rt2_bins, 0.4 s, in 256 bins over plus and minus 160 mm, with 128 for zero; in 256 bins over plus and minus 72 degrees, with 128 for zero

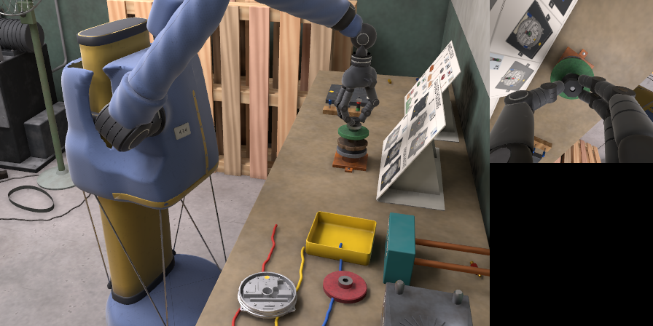R 655 217 164, 0 0 -100, -71 -70 0, 23, tips 0 -24 176, 15 21 177, -15 23 177. Base. Camera 1079 -1311 820, -42 77 -47, 88 48 -1

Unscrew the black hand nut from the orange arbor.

0 127 129 128 128 128 207 241 128 128 128 128 128 128 128 128 128 128 128 128
